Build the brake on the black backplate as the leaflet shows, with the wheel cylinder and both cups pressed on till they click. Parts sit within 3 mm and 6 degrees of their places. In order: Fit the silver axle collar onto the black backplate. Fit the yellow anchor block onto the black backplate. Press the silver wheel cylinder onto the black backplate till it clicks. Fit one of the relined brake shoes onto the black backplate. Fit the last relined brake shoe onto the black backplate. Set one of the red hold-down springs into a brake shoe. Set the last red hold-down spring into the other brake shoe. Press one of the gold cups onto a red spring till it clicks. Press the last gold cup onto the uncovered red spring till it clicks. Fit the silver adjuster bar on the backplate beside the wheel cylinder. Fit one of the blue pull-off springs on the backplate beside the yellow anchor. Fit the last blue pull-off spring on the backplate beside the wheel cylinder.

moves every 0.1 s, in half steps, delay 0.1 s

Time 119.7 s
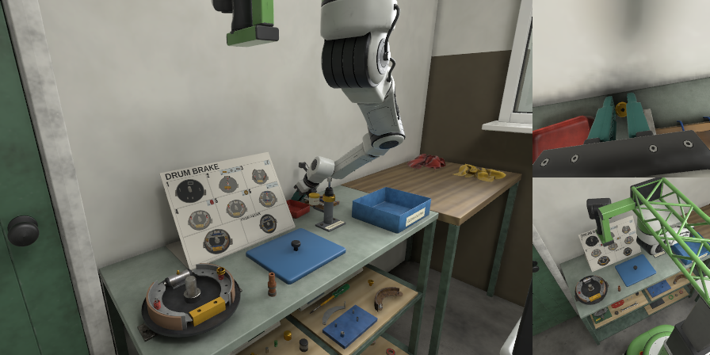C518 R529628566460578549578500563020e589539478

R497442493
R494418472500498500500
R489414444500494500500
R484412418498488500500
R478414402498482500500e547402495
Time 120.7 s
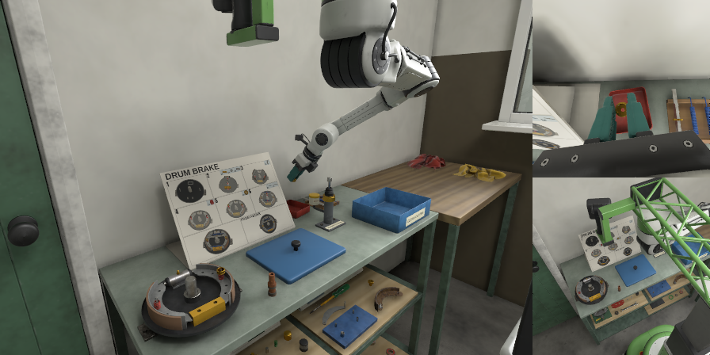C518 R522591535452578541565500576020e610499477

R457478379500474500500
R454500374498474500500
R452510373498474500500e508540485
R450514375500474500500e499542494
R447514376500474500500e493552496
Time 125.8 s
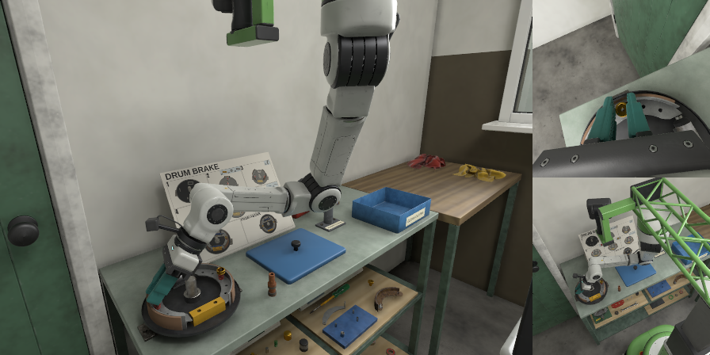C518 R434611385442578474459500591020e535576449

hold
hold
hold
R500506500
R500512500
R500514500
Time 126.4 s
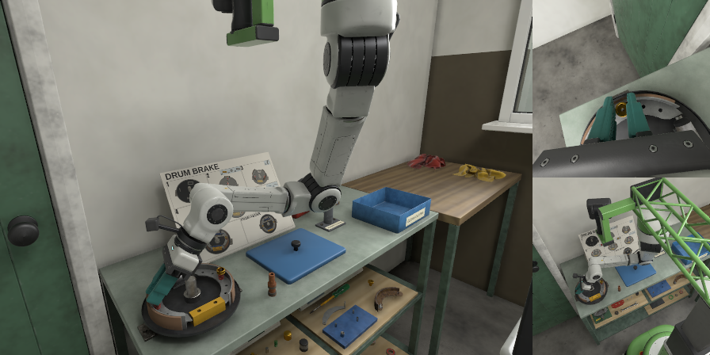C518 R434612385442577474459500591020e535576449

R500516500
R500516500
R500514500
R500506500
R500498500
R500496500
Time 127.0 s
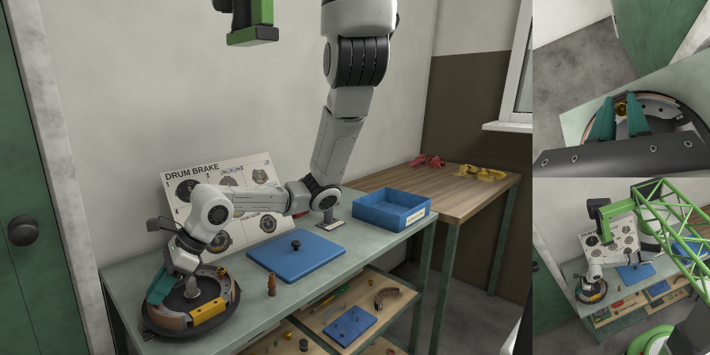C518 R434612385442577474460500591020e535576450

hold
hold
R500500500500500500500
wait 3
R500500500500500500510
R500500500500500500506
hold
hold
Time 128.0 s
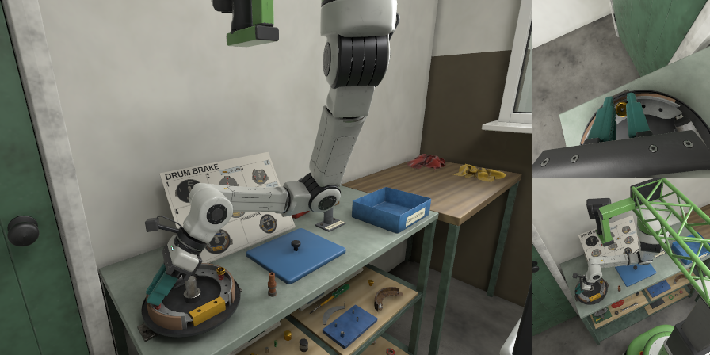C518 R434612385443578474460501591020e535576449

R501488502
R504462507
R512446526502502500500
R531454559502510499500
R548470592501516496500e556472560
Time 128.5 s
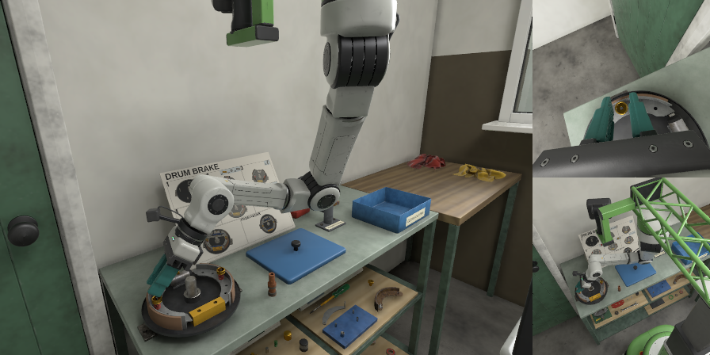C518 R435605387442578475460500592026e535575451

R558484610501522496500e575466565
R565492616501526494500e586460562
R567494617501526494500e592456555
R569492617501526494500
R569492617501526494500
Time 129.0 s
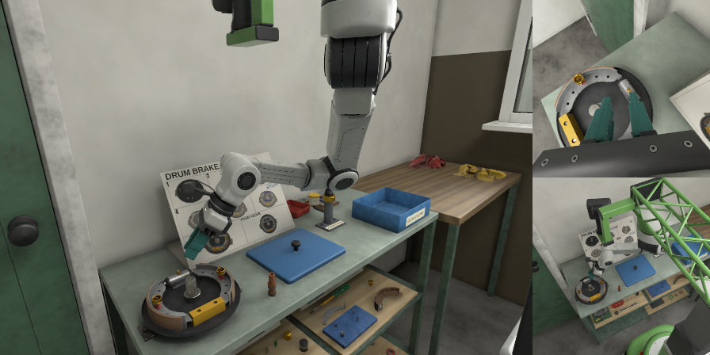C518 R450600415441580487479500598026e554565467

R572492614499528494500
R574492614499528494500
R574492612501526494500e597444507
R574492612501526494500
R577492611499526496500
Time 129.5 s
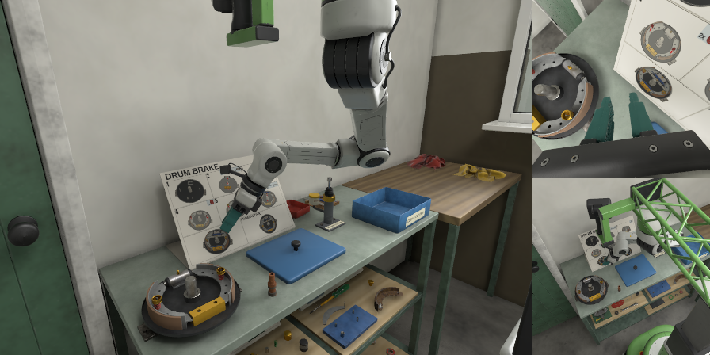C518 R469598445444583502503500600026e580550474

R577492611499526496500
R579492609499528494500
R579492607499528494500
R582492606499526496500
R584492606499526496500
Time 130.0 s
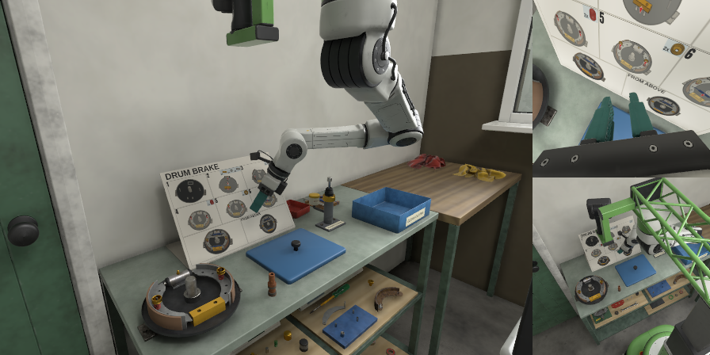C518 R490596474450585514527500596026e601534471

R584492604499526496500
R584492604497526495500
R587494603497528495500
R587496601499528496500
R589500599499526496500
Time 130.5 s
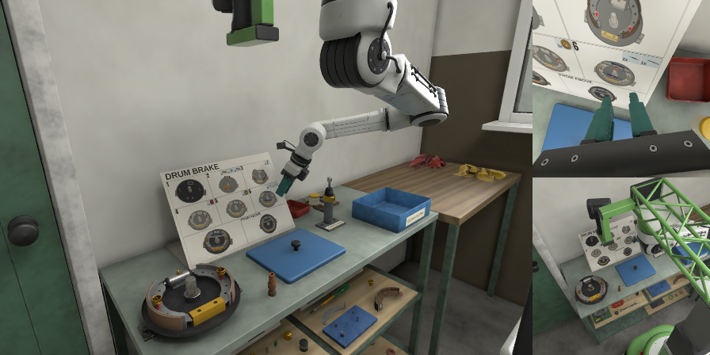C518 R512594501458588524550500587026e614520467

R589504599497526495500e518484486
R592508598497526495500e511494488
R592510596497526497500e508492494
R593516594499526498500e500498500
R588530589499524498500e493514503
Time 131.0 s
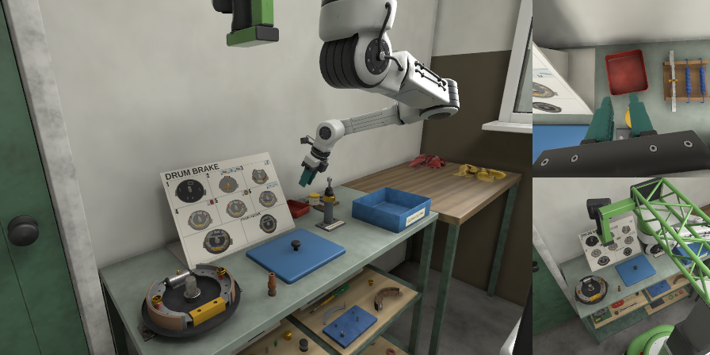C518 R536596527468590530569501572026e618516464

R579550576499518498500
R560572558
R538582538500502498500
R522572522
R510550511
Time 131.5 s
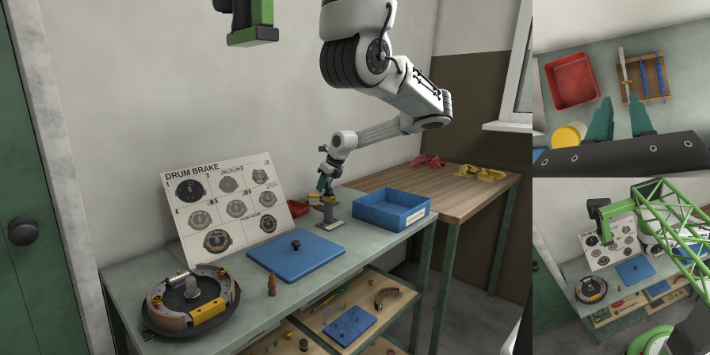C518 R555610545473591532578501563026e614524464

R503526503
hold
hold
hold
hold
hold
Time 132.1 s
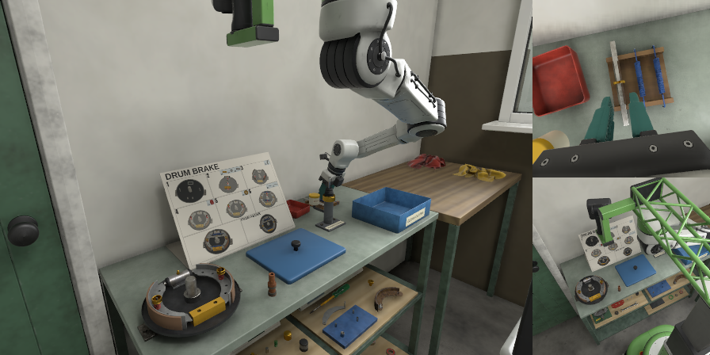C518 R556617547474591533578500563026e612528465

R491508510
R483520521
R483532519
R489538512
R497534505
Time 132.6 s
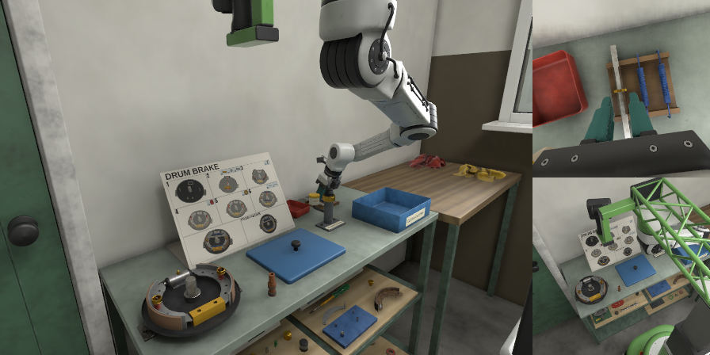C518 R554622550474591532578500563026e608531467

R498528501500500500474
R502516500
hold
R500500500
hold
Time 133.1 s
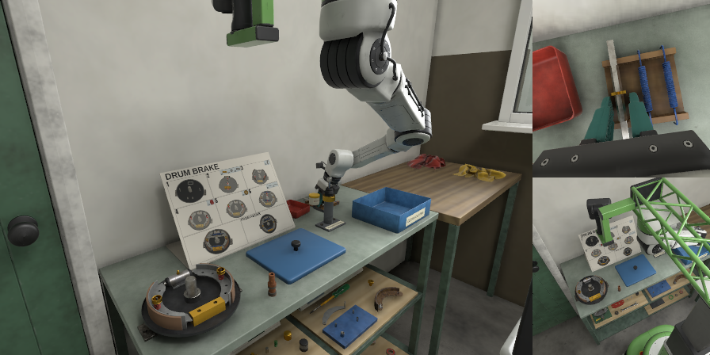C518 R553627551474591532578500563023e605535468

hold
hold
hold
R499474498
R497444493
R494416484
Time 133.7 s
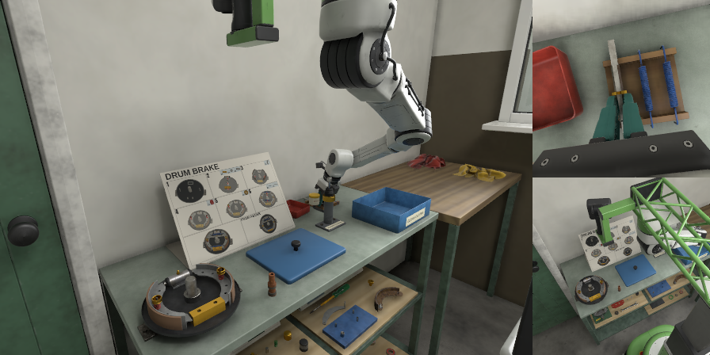C518 R553625550474591532578500563012e605534468

R486404474500496500500
R478394462500492500500
R474390453500488502500e541436483
R469392441500482502500e538440478
R462398434498478500500e531440483
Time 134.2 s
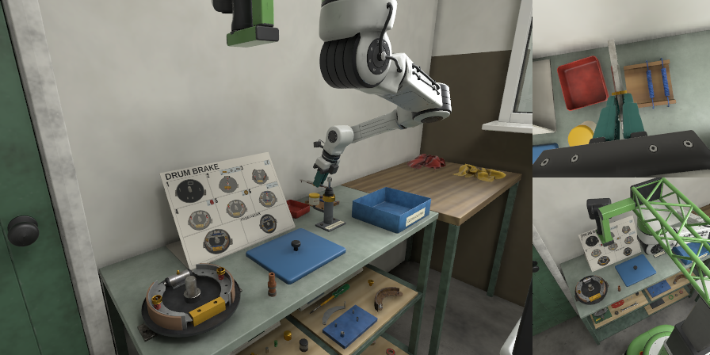C518 R549600543472591532575499567012e616517466

R456404426498476500500
R451414421500474502500
R446436409500472502500
R440458399498468500500
R435478394498466500500
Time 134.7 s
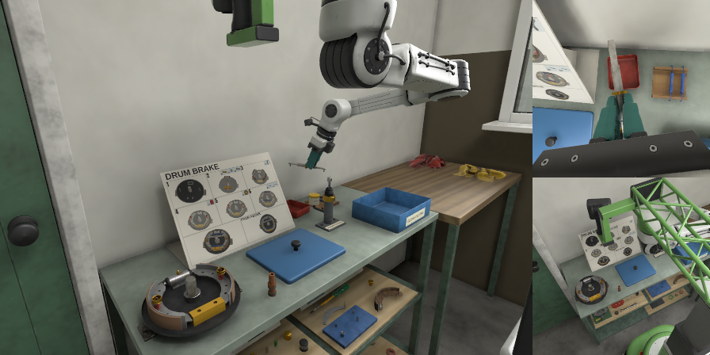C518 R537577523466591525558499581012e622503462

R433496394500464502500
R431512393500466502500
R430522395498466500500
R430526397498466500500
R432528397500466500500
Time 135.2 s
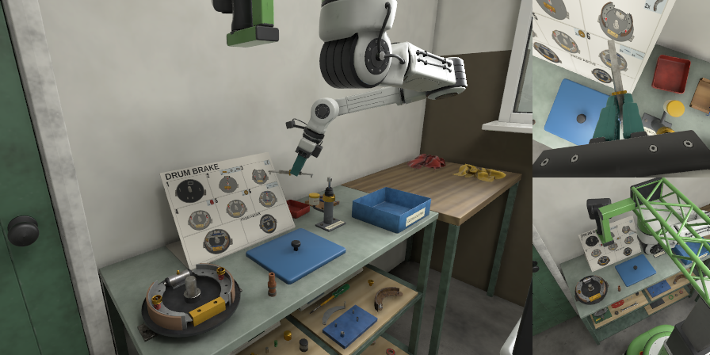C518 R520577495460591513531499595012e620503465

R430528397500466502500e455546541
R429526399500466502500e444552544
R429526401500466500500e430554551
R429526403500466500500e416558552
R427528402498466500500
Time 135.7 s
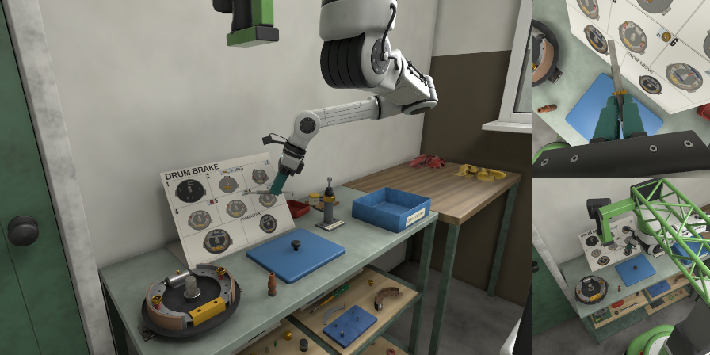C518 R501585469458591501500499600012e607515477

R427528402500466500500
R426526404500468500500
R424526404500468500500
R424526406500466500500
R423526408500466502500
